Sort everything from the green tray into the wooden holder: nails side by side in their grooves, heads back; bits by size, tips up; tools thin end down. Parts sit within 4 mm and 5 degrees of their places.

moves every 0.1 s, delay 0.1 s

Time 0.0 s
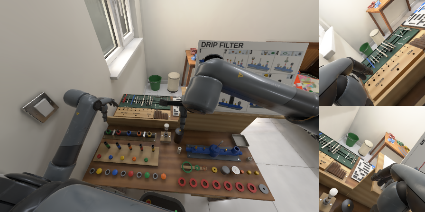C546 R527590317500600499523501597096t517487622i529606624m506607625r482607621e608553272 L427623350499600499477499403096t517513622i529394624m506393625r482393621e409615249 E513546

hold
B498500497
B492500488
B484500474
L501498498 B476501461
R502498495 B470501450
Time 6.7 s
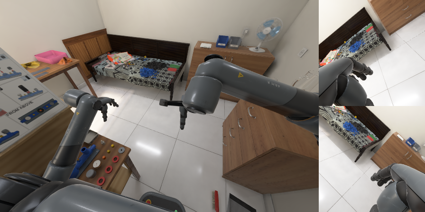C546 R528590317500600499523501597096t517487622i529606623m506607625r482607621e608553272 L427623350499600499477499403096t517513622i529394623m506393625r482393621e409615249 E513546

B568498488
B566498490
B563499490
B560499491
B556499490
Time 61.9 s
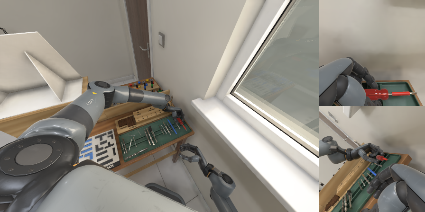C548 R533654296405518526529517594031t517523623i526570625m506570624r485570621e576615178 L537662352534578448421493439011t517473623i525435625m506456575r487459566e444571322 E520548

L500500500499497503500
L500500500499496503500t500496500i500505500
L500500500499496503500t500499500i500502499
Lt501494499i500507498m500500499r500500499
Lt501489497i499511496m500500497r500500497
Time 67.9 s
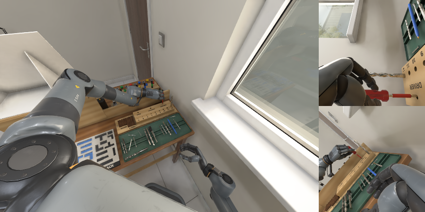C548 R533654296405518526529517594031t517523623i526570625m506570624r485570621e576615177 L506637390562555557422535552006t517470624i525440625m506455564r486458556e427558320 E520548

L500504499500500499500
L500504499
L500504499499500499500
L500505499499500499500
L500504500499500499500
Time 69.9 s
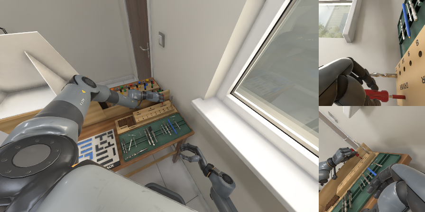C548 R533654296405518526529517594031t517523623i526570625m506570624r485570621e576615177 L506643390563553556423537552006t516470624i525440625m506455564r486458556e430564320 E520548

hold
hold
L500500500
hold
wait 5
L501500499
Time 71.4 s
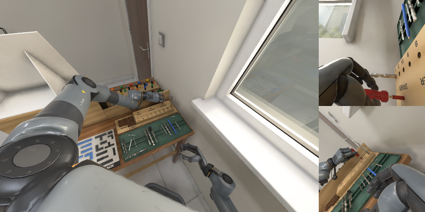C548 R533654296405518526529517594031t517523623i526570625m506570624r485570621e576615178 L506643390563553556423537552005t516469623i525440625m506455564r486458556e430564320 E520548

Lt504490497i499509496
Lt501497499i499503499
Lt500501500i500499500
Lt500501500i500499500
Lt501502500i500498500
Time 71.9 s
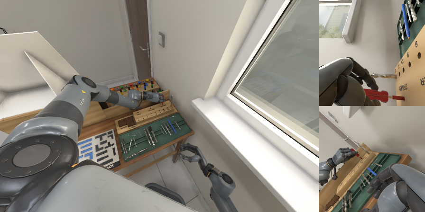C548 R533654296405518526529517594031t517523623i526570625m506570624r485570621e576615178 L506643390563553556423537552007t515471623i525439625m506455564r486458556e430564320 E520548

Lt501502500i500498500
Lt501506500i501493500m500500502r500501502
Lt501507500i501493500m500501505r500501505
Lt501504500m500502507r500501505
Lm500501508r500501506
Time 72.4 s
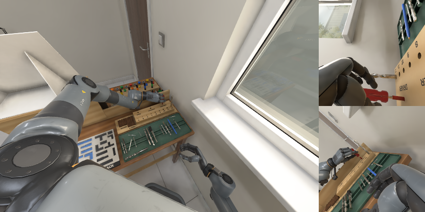C548 R533654296405518526529517594031t517523623i526570625m506570624r485570621e576615178 L506643390563553556423538552016t516476623i525433625m506455566r487459558e430564320 E520548

Lr500501505
Lm500500504r500501505
Lm500500502
hold
hold
L499497496
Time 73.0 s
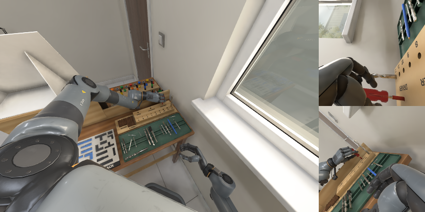C548 R533654296405518526529517594031t517523623i526570625m506570624r485570621e576615178 L506643390563553556423538551018t517478623i526430625m506457574r487460567e430564320 E520548

L498494491t500498500i500504500
L496490483t500492500i500506500
L494486474t500490500
L492481465t500496500i500506500
L490479457t500497500i500505500e466473483
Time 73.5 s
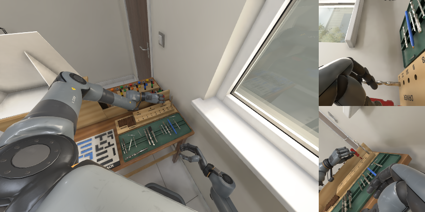C548 R533654296405517526529517594031t517523623i526570625m506570624r485570621e576615177 L505639382563553556423537551009t517472623i525435625m506457574r487460567e422558318 E520548

L489478451t500501500i500502499
L487480448t500495499i499506498m500500499r500500499
L485482446t500497500i500501500m500500501r500499500
L484485444t500497499i500504499m500499500
L482489442t500494498i499507498m500500497r500500498
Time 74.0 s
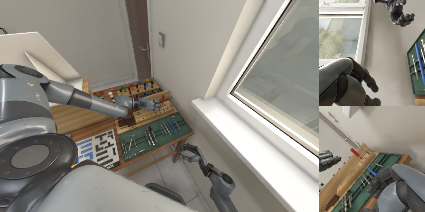C548 R533654296405517526529517594031t517523623i526570625m506570624r485570621e576615178 L498628356563553557422537551001t517467623i525442624m506457574r487460566e402546304 E520548

L480493442t500501500i500501500m500499500r500501500
L481498448500502500500t500497500i500502500m500500499r500500499
L482502456500504500500t501494499i500504499m500500497r500500497
L485504468501511502500t500502501i501496501m500500501r500500501
L488504479502519505500
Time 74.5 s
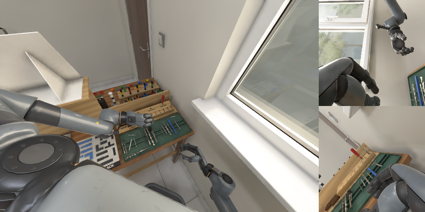C548 R533654296405517526529517594031t517523623i526570625m506570624r485570621e576615178 L488625328564553556424537553000t517463622i524446623m506456573r487460565e390539287 E520548

L490505485502523507500
L491506488503523509500
L492506489504524511500
L492506490505524512500
L493507491505524514500
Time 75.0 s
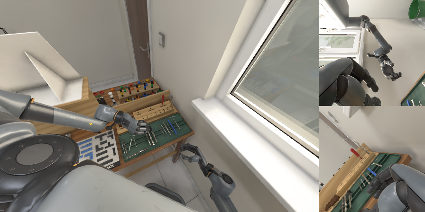C548 R533654296405518526529517594031t517523623i526570625m506570624r485570621e576615178 L483626317574560532446523581002t517467623i525441625m506456574r487460567e390537286 E520548

L493507492506524516500
L493507492506524518500
L493507492506524519500
L494507493507524520500e518495523
L494508494507523521500
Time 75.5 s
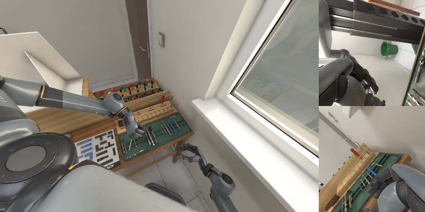C548 R533654296405518526529517594031t517523623i526570625m506570624r485570621e576615178 L479630311563578509483502599002t517467623i525441625m506456574r487460567e394537293 E520548

L494509494506523522500
L494510494506523523500
L493511496505524523500
L493512496504524523500
L492515497503525522500
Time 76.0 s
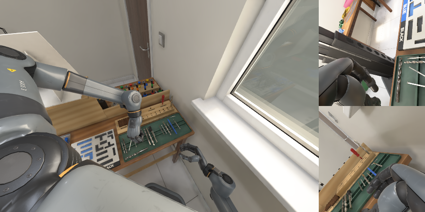C548 R533654296405518526529517594031t517523623i526570625m506570624r485570621e576615178 L475635307530596498529493595002t517467623i525441625m506456574r487460567e408534308 E520548

L492518498503526520500e550503529
L490522500502526516500e548507524
L488524502500524513500
L487526504500516508500e520521510
L487525507500507503500e502523503
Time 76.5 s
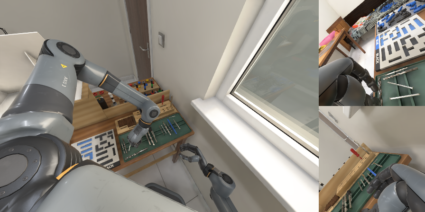C548 R533654296405518526529517594031t517523623i526570625m506570624r485570621e576615178 L468646307495600497570506571002t517467623i525441625m506456574r487460567e432538321 E520548

L490519507e500515501
L494512505e501506501
L498505502e499503500
hold
hold
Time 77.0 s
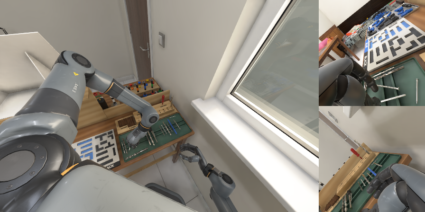C548 R533654296405518526529517594031t517523623i526570625m506570624r485570621e576615178 L464655309493600497575508566002t517467623i525441625m506456574r487460567e433545322 E520548

hold
L499503501504500502500
L499506502508500504500
L500507502512501505500
L500506503515501506500
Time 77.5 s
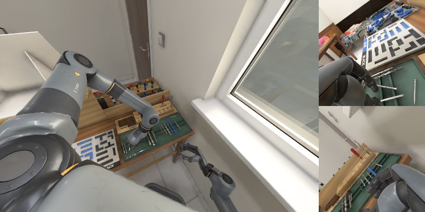C548 R533654296405518526529517594031t517523623i526570625m506570624r485570621e576615178 L464657310490599503574506567002t517467623i525441625m506456574r487460567e435545323 E520548

L499507503516500507500
L499508503514500507500
L499509502509500505500
L499510501505500502500
L500509500
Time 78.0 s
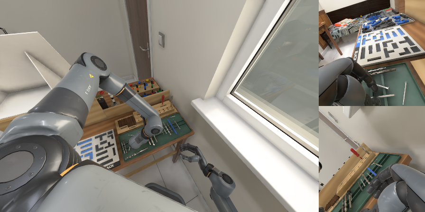C548 R533654296405518526529517594031t517523623i526570625m506570624r485570621e576615178 L463660312479594526575498566002t517467623i525441625m506456574r487460567e445548325 E520548

L500505500
L500502500
L500501500500499500500t500497500i500502500
L500500500501493498500t500495500i500504500
L500500500502487496500i500504500
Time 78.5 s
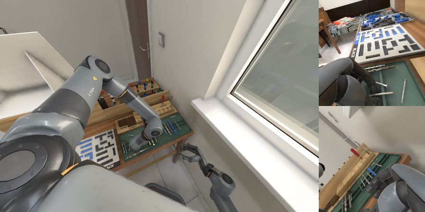C548 R533654296405518526529517594031t517523623i526570625m506570624r485570621e576615178 L463663313478593529574497567002t517467623i525441625m506456574r487460567e446550325 E520548

L500500500502485495500t500496500i500505500
L500499501502485495500t500496500i500505500
L501499501501491496500t500496500i500505500
L500500500t500498499i500503499
L500500500500500500500t501497499i500504498m500500498r500500498
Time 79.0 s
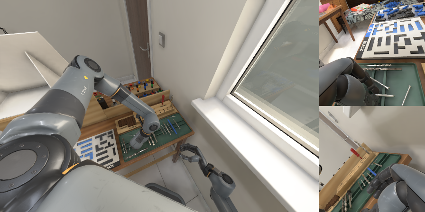C548 R533654296405518526529517594031t517523623i526570625m506570624r485570621e576615178 L463663313479594527556489582000t517462624i524446626m506456574r487460567e439549324 E520548

L500500500t501497498i500503498m500500497r500500497
Lt501494498i500505498
Lm500500497r500500497
L500500499
L503497495
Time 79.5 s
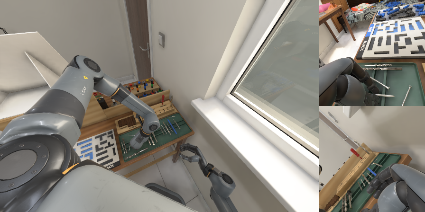C548 R533654296405518526529517594031t517523623i526570625m506570624r485570621e576615178 L463663313479594527556489582000t516461623i524446625m506456571r487460563e439549324 E520548

L507492489500499500500t501495499m500500499r500499499
L513486483501495499500
L517482477501489498500
L518479477501480496500e490490497
L515479481500471495500e478490494
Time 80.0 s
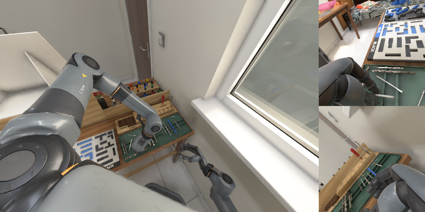C548 R533654296405518526529517594031t517523623i526570625m506570624r485570621e576615177 L467659307478594527552488585000t516461623i524447625m506456570r487459562e439547324 E520548

L511482487499467494500e470491491
L507485492497466492500
L503488497496466491500
L501490500494467491500
L499492503493467491500
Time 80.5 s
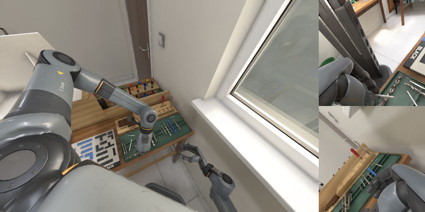C548 R533654296405518526529517594031t517523623i526570625m506570624r485570621e576615178 L474649299478597510491488599000t516461623i524447625m506456569r487459562e422543318 E520548

L498493506492468491500
L496494508490469492500
L495496509490469492500
L494497510489469492500
L493498511489470492500
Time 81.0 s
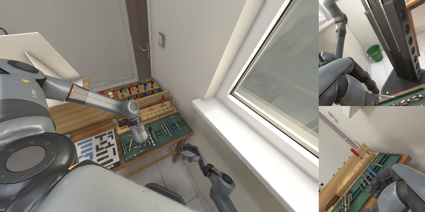C548 R533654296405518526529517594031t517523623i526570625m506570624r485570621e576615178 L473645301495599485435508576000t516461623i524447625m506456569r487459562e403543305 E520548

L492499512488471492500
L492500514488471493500
L491501515488471494500t503495499
L491501516488471495500
L491501517488470496500
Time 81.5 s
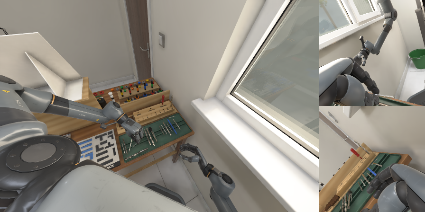C548 R533654296405518526529517594031t517523623i526570625m506570624r485570621e576615178 L470644308521592467408530526000t516461624i524447625m506456569r487459562e394545294 E520548

L490502517488470497500
L489503519489470498500
L489504521490470499500
L489504522491470500500
L489504523492471501500
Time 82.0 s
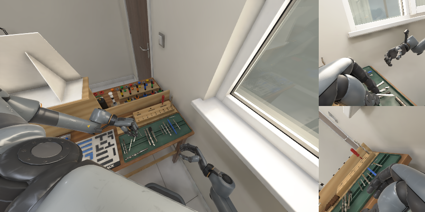C548 R533654296405518526529517594031t517523623i526570625m506570624r485570621e576615178 L464646318545583468412534465000t517461624i524447625m506456569r487459562e390545288 E520548

L489505525494473501500
L489506528495474502500
L487507532496477503500e502498502
L486509536498481503500
L487510542499489502500
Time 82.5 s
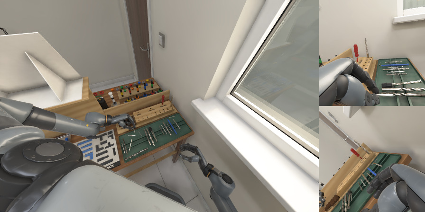C548 R533654296405518526529517594031t517523623i526570625m506570624r485570621e576615178 L457648334555582483440525424000t517461624i524447625m506456569r487459562e388543286 E520548

L486512546
L489511542
L492510533
L495506521
L498503511
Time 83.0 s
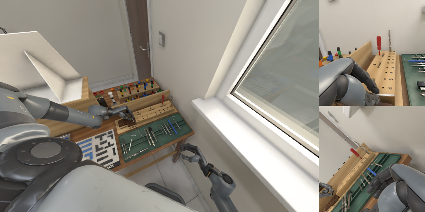C548 R533653296405518526529517594031t517523623i526570625m506570624r485570621e577615177 L451654355555583487447523418000t517461624i524447625m506456569r487459562e393550294 E520548

L500501505
hold
hold
hold
L500501499501503500500t501494499
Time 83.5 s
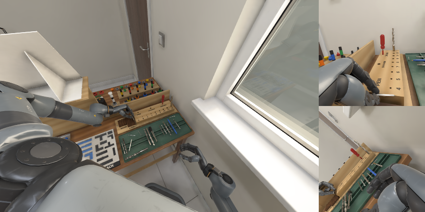C548 R533653296405518526529517594031t517523623i526570625m506570624r485570621e576615177 L450655358555583488447523418000t517461624i524447625m506456569r487459562e394552296 E520548

L500503498501505500500
L500504498500505500500
L500503499499505500500
hold
Lt501496499i500504499
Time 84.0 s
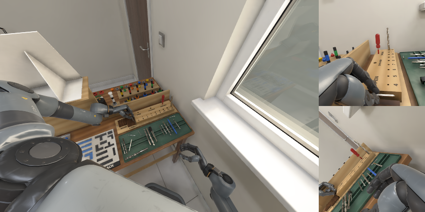C548 R533653296405518526529517594031t517523623i526570625m506570624r485570621e576615177 L450657358554583483441523423000t517461624i524446625m506456569r487459562e396554297 E520548

Lt500499500i500501500
Lt500501500i500499500
Lt500501500
Lt500502500i500498500
Lt500503500i500498500
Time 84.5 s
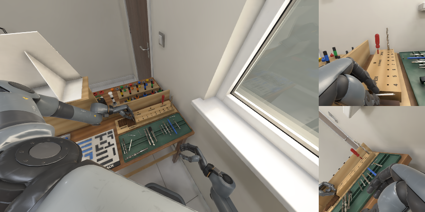C548 R533653296405518526529517594031t517523623i526570625m506570624r485570621e576615177 L450657358554583483441523423000t516462624i524445625m506456569r487459562e396554298 E520548

Lt500506500i500495500m500500501r500500501
Lt500505499m500500503r500501503
Lt500503499m500500504r500501504
Li500499500m500500504
Lr500500502
